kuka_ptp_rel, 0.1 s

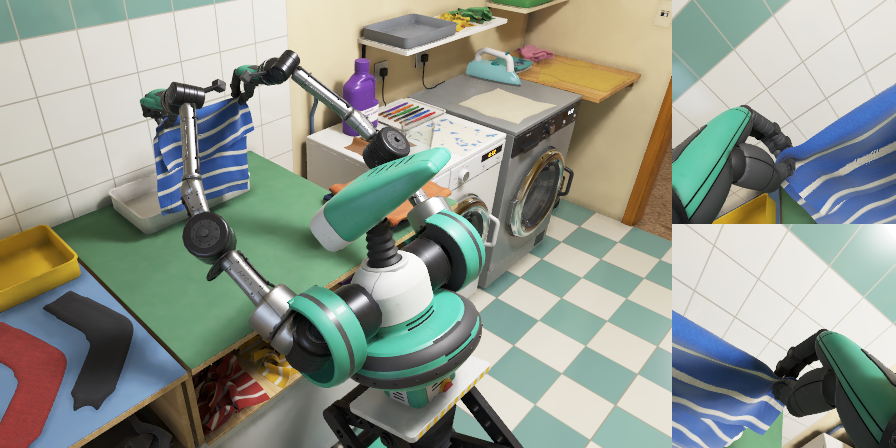R joints 141 13 -80 40 71 -68 29, 765 -115 1222, 43 5 -90, 90 0 43, 0, tips 16 40 123, 23 54 124, 6 53 124, -10 43 56, -22 42 51. L joints 134 13 -61 44 54 -74 28, 760 121 1223, 44 -6 -90, -90 0 -44, 0, tips 15 -41 123, 22 -54 124, 7 -54 124, -10 -43 56, -22 -41 51. Torso joints 107. Base. Camera -481 728 1791, 60 -58 -55, -70 -72 0

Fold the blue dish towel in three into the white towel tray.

; hold
